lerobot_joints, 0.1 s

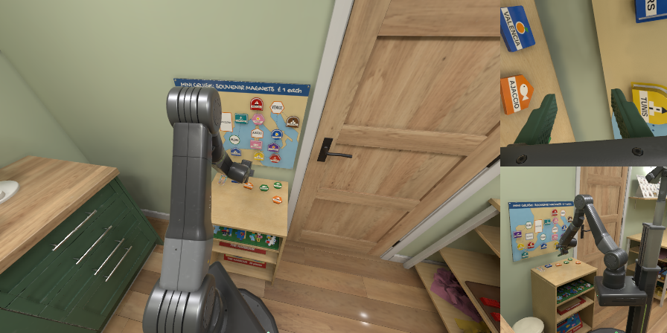R joints 45 48 95 19 -17 -99, 441 -501 129, 49 -63 -60, 29 -54 79, 57. Torso joints 451. Base. Head -40 40. Camera -104 -57 742, 59 -49 -64, -64 -77 0
{"j1.pos": 45.2, "j2.pos": 48.1, "j3.pos": 94.8, "j4.pos": 19.5, "j5.pos": -16.6, "j6.pos": -98.6, "grip.pos": 51, "t1.pos": 450.8, "forward.pos": 0.0, "left.pos": 0.0, "turn_left.pos": 0.0, "pan.pos": -40.0, "tilt.pos": 39.8}

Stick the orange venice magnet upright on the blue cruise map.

{"j1.pos": 50.2, "j2.pos": 48.0, "j3.pos": 92.3, "j4.pos": 18.1, "j5.pos": -3.5, "j6.pos": -100.3, "grip.pos": 51, "t1.pos": 450.8, "forward.pos": -0.1, "left.pos": 0.0, "turn_left.pos": 0.0, "pan.pos": -40.0, "tilt.pos": 39.8}
